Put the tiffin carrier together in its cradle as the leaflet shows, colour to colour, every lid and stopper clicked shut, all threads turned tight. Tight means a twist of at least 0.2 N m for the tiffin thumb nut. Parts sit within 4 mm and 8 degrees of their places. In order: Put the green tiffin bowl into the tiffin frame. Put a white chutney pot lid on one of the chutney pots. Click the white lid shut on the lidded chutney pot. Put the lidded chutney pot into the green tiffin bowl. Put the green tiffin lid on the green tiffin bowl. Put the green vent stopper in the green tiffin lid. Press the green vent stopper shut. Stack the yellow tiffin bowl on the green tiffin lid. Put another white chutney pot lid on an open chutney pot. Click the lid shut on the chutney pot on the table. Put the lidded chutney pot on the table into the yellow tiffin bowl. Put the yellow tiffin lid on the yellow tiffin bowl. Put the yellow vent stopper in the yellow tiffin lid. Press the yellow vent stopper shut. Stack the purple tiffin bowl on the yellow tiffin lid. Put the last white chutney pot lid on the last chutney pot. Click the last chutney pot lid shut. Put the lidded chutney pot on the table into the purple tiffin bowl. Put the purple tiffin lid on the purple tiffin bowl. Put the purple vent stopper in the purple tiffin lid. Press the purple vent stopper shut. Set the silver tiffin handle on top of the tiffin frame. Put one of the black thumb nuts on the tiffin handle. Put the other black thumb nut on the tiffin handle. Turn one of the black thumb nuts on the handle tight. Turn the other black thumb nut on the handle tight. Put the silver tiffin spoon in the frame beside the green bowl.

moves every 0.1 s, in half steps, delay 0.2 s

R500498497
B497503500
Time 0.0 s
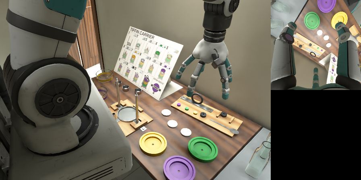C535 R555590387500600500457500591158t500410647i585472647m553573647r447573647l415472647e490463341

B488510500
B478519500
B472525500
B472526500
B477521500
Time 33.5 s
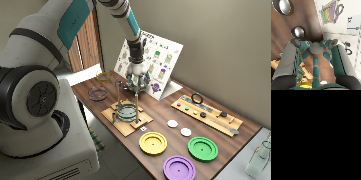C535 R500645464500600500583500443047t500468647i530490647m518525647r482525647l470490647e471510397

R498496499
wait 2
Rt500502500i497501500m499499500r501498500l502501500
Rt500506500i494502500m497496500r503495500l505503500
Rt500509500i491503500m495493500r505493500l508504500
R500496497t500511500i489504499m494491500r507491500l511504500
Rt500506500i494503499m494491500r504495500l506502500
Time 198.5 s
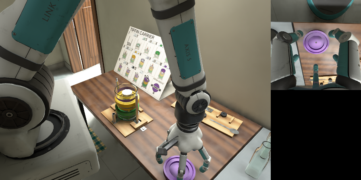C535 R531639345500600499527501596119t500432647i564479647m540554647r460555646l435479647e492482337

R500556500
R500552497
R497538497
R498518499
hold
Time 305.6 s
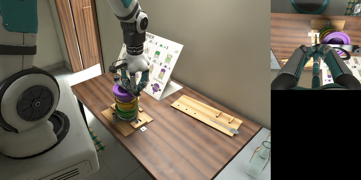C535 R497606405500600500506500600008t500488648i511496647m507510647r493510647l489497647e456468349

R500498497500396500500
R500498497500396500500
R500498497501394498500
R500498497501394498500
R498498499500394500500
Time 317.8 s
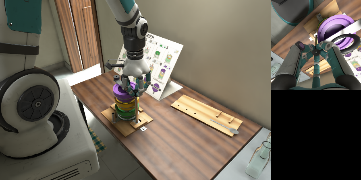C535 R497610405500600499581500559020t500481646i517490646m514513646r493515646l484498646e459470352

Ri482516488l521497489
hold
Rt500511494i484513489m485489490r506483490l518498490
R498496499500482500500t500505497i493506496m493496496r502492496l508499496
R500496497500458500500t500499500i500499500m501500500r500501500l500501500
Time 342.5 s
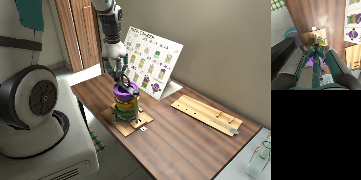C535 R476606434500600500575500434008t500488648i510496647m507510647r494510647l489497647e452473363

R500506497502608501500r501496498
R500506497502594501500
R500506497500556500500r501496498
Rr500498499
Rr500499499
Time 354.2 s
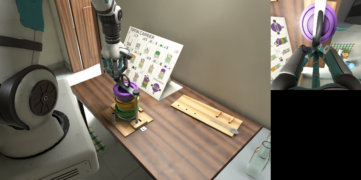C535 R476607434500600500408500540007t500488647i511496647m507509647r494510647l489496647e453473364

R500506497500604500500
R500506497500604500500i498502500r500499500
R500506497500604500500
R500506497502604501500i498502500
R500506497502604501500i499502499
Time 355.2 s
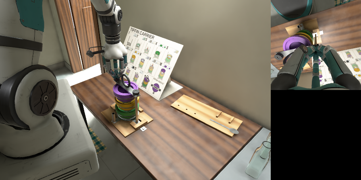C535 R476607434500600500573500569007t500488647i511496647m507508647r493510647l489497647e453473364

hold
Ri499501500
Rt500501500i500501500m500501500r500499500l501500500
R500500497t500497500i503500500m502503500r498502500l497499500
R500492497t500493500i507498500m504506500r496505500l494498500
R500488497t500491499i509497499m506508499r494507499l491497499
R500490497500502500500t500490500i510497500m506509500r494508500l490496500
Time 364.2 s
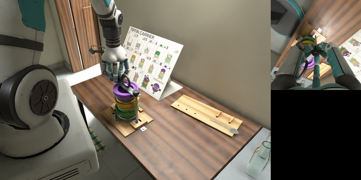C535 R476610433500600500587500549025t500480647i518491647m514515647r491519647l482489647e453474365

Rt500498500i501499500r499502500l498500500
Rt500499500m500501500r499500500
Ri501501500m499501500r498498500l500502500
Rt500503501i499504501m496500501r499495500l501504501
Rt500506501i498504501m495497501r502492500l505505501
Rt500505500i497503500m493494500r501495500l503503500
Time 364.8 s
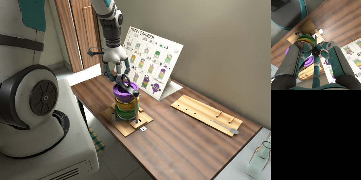C535 R476610433500600500579500562027t500479647i520492646m514517646r488518647l480492647e453474365

Rt500500499i495502500m496496500r500499500l505503500
Rt500505497i495502497m497496497r503494497l506502497
Rt500511494i487504493m493490492r508488492l514505492
Rt500515492i482506488m489485488r512483488l519507487
Rt500514493i483505489l519507488
R500498497500514500500t500515493i481506489m488484489r512483488l520507488
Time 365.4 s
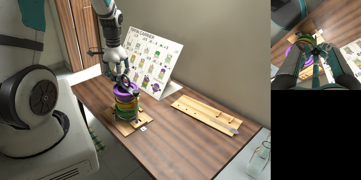C535 R476610433500600500579500561022t500481646i517494647m511515647r489516647l482494647e453475366

R500498497500536500500t500515492i481506488m488483488r513482487l520508487
R500498497500554500500l520507487
R498498499500560500500l521505487
R498496499500560500500t500513493i484508490m486487489r507482489l519501490
R500496500501560498500t500514492i483511488m482487487r506479488l521499488
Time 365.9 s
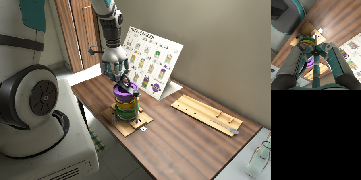C535 R476610433500600500593500536020t500483646i516492646m514513646r493517646l483497646e453475366

R500496500501548498500i484513489r504478489l521496489
R500496500500524500500t500515492i485516489m479490488r502477489l522493489
R500496497i487517490m479492489r501476489l524490488
Ri488519490m479493489r500476488l525489487
Rm478494490r499475488l525487487
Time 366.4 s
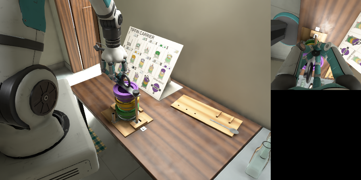C535 R476611434500600500600500499020t500482646i513489645m515509645r496518645l481501646e453475366

Ri489521490
Rm477495489r499474487
R498496496500492500500t500508496i493509495m490495495r501487494l514497494
R498496496500476500500t500501500i499498500m501499500r501500500l501502500
R499496494501466498500t500499500i499498500m502499500r502501500l500502500
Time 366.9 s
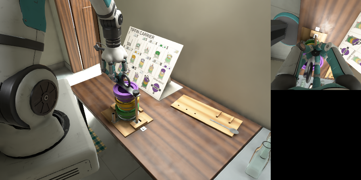C535 R476610434500600500600500502020t500482647i514492645m513511645r493517646l480497647e453475366

R499498494501460498500i500498499m502500499r501501499l500502499
R500492497500468500500t500500499i500499499
R500478497t500500499i500499499m501500499r500501499l499501499
R500454497500496500500t500496499i503498499m502502499r498503499l496499499
R500432497r498503500
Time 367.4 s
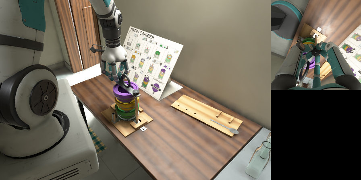C535 R476609433500600500596500529025t500480647i517489646m516512646r493520646l479499647e453474364

R498426499i504501500m500505500r496501500l497497500
R498438499i504503501m498505501r495499501l499496501
R500460497m498505502l500496501
R500482497i503503502r496499501l501497501
Ri502502501m499502501l501498500
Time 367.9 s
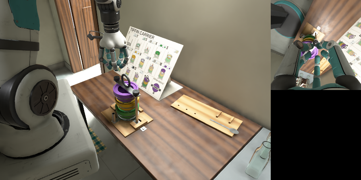C535 R476593433500600500596500530031t500476646i521491646m515518646r488520646l476495646e450469355

hold
hold
Rt500496502i505498502m502503501r498503501l495498502
Rt500481506i526491506m511515505r489515505l474491506
Rt500460506i553483503m525534506r475534506l447483504
Rt500448501i578475485m533546501r467545501l422474485
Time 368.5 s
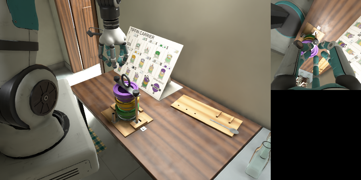C535 R476592433500600500596500529035t500474647i525492648m515521647r485521647l475492647e450469355

Rt500453495i562480482m529540495r470540495l438480482
Rt500470494l462488482
Rl485495490
Ri510497491l492497493
hold
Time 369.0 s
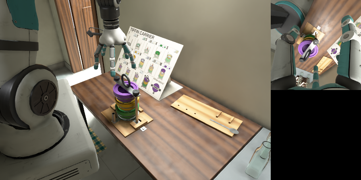C535 R476592433500600500596500529158t500411647i605466636m552571647r448571647l394466635e450469355

Rr500501500
R504490495502504501500t500507500m498498500r502497500l496499496
R515476491502510501500t500510500m496495500r505494500
R537476484500518500500t500511500m494492500r506492500l496499496
R566490473500528500500t500509500m494491500r506492500
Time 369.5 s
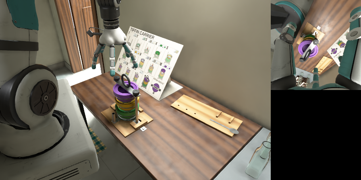C535 R477590433500600500596500526155t500416647i612464629m551570647r449569647l391465633e450469354

R586510467500538500500t500507500m494491500r506492500
R596524465500548500500t500505500m494491500r507491500
R596530465498554499500t500504500m494491500r507491500
R594532463500558497500t500505500m494491500r507491500
R592532464501560498500t500506500m493491500r506491500
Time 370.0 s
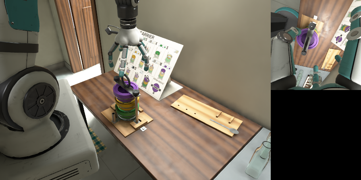C535 R497593426499600500600501493128t500427647i613464629m542558647r458558647l391465633e457470354

R590530465501562498500t500507500m493491500r507491500
R587528466498562499500t500508500m493491500r507491500
R582528466498562499500t500508500m493491500r507491500
R581528468501562498500t500508500m493491500r507490500
R579526469501560498500t500508499m493490497r507490497
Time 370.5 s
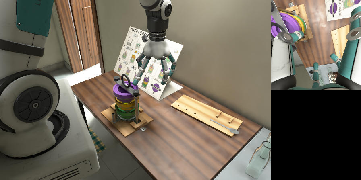C535 R524602416499600500576500435097t500438647i613464629m532544647r469544647l391465633e470476358

R579526469498560499500t500508499m493490493r507490493
R579526469498562499500t500509500m493490490r507490490
R579526469501562498500t500510500m494492489r506491489
R581528468501562498500t500511497m494492492r506492492
R582528466498562499500t500512492m494492495r506492495
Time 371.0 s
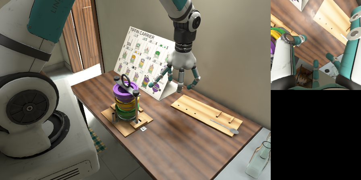C535 R544609409499600500533500405067t500449647i613464629m522530639r479530639l391465633e484483359

R583528467498562499500t500511490m493491498r506492498
R586530467501560498500t500511489m496494499r503495499
R590530465501560498500t500510493m497496500r503496500
R592534464500560497500t500510496m497496500r503496500
R590540462498556499500t500508499r503496500
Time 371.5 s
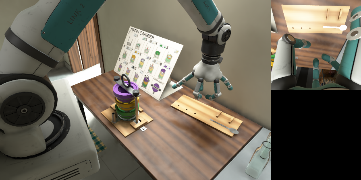C535 R567618400499600500475500403038t500467635i613464629m514519633r486519633l391465633e499495359

R582552466500550500500t500506500
R568564473501544498500t500505500
R548566482500534497500t500501499
R523556491500522497500t500505496i499500501m497496497r503496497l497499497
R507536495500512497500t500502500i500500501m500499500r500500501l496499496
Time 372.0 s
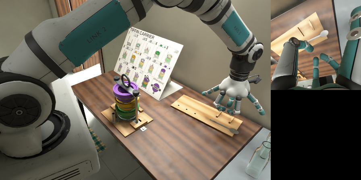C535 R590634392499600500431499428024t500478633i613464629m511516633r489515633l391465633e513514358

Rt500502499m499498499r501499499
R498500499t500505497i497501503m497496497r503496497l498499499
Rt500501501i499500500m501502501r499501501l496499496
Rm501502501
Ri502499498l497499497
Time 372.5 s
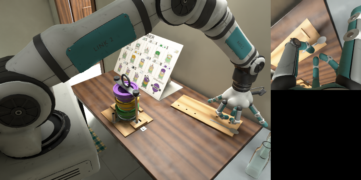C535 R591639391500600499427500432015t500483630i611464631m509512630r491512630l390464632e514518358

Rr499502501
hold
hold
hold
R500498497
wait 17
R491506505
R483518515
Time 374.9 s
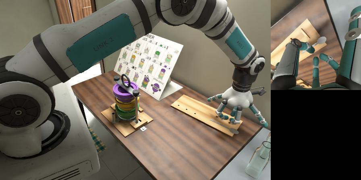C535 R591639391500600499427500431021t500481633i613463629m511515632r489515633l387464629e514518358

R480534518
R482546516
R488548508
R496540502
R500528497
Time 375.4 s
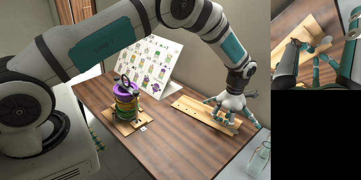C535 R587649396500600499427499431021t500481633i613463629m511515632r489515633l387464629e515523361

R500518497
R498510499
R498502499
hold
Rr499500500
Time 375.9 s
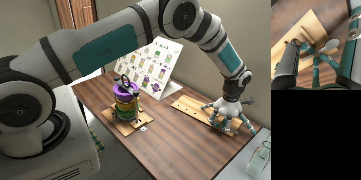C535 R587654396500600500427500431021t500481632i613463629m511515632r490515633l387464629e516526362

Rt500502500m499499500r500498500
Rt500505500m497496500r502496500
hold
Rt500505500m497496500r503496500
Rt500505500m497496500r503496500
R500498497t500505500m497496500r503496500
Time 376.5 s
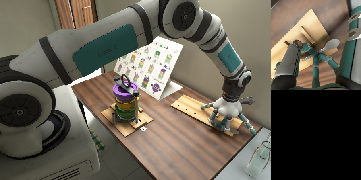C535 R587654396500600500427500431012t500486632i613463629m508511632r491512632l387464629e516526362

Rt500505500m497496500r503496500
Rt500500501m500499500r503496500
Rt500501498i499501501m499498498r501499498l501500501
Rt500503496i495502505m498497496r502498496l505501504
Ri494502505m498498497l506502505
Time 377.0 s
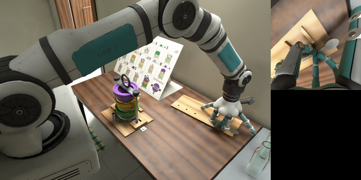C535 R587653396500600500427500431005t500490633i613463629m507509633r493509634l387464629e516526362

Rt500504498i494502505m498497498r502497498l506502505
Ri494502505l506502505
Ri494502505l506502505
Ri494502504l506502505
R498500499i494502504l506502505
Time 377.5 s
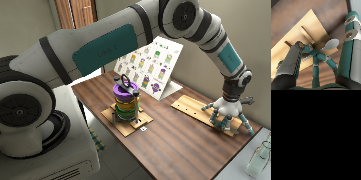C535 R587653396500600500427500431005t500490633i604466637m507509633r493509633l394465635e516526362

R496500502500500500500
R491498505i495502503l506502505
R487498510
R481500513
R483502512t500504497i497501502r503497497l501501501
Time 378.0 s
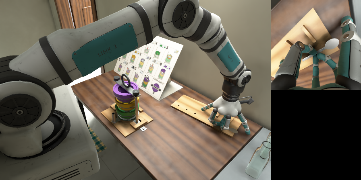C535 R586653398500600501427500432005t500490633i596469642m507509633r493509633l397466638e516525362

R488504508
R493504505
hold
R496502499
hold
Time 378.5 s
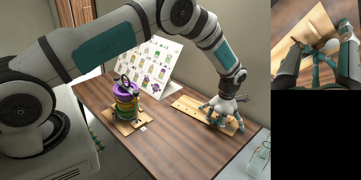C535 R584653399500600501427500432005t500490633i594470643m507509633r493509633l397466638e515525363

Rt500503498m499498499r502498498l499500499
Rt500501499m500499499r501499499l501500500
Rt500499500m500501500r500501500l500501500
Rr499501500l499500500
Rt500498500m501501500
Rm501501500r499501500
Rt500496500m502503500r498503500l501501501
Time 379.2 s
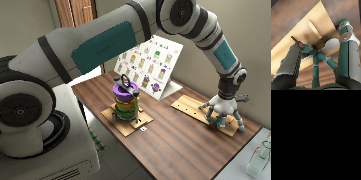C535 R584653399499600501427500432007t500489633i594470643m507509633r492510633l397466637e515525363

Rt500493500i506498496m504505500r496505500l499500499
Rt500493500i512496492m503505500r497506500l496499497
Ri513496491l496499496
Ri512496491r499502500l488496489
R498500499i509497493l491498492
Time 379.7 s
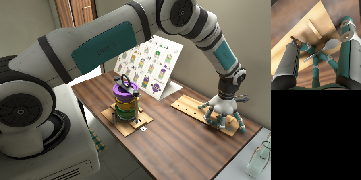C535 R584654399500600500427500431021t500481633i605466636m511515633r489516633l393465635e515525363

Ri506498495l492498492
Rl498499498
Ri501499498m500501500
hold
Rl500500499
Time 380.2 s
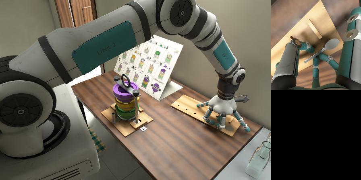C535 R584654399500600500427500431022t500481633i612464630m511515633r489515633l387463629e515525364

Ri501500499l500501500
hold
R500498497
R504496493500496500500
R507494488500492500500r499501500
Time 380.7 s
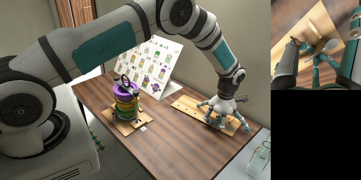C535 R584654399500600500427500431022t500481633i612464629m511515633r489515633l387464629e515525364

R510494482500490500500
R511496480501488498500r500500499
R510498482501490498500r500499500
R506500487500494500500
R504502493
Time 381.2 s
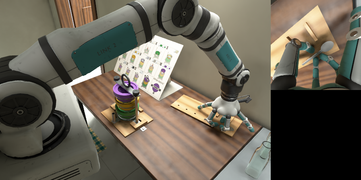C535 R586653396500600500434500425023t500481633i612464629m511516633r488516632l387464629e516525362

hold
hold
Rr501500500
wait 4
R497498500
hold
hold
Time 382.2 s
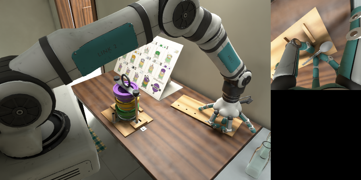C535 R587654395500600500434500424022t500481633i612464629m511516633r489515633l387464629e516525361

hold
R498498496502488501500
R498498493502476501500
R498498490500476500500
R498498493500482500500
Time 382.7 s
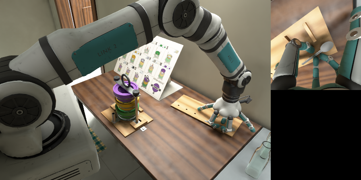C535 R587654395500600500443500418022t500481633i612464629m511516633r489515633l387464629e516525361

R502498494500490500500
R504500495
hold
R500498497
hold
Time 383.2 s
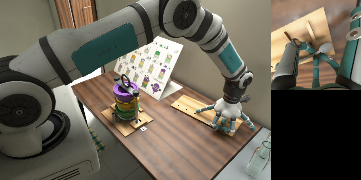C535 R587654394500600500449500414022t500481633i612464629m511516633r489515633l387464629e516525361

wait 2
Rt500504500m498497500r502497500
Rt500505500m497496500r503496500
Rt500505500m497496500r503496500
Rt500505500m497496500r503496500
Rt500505500m497496500r503496500
Rt500505500m497496500r503496500
Rt500505500m497496500r503496500
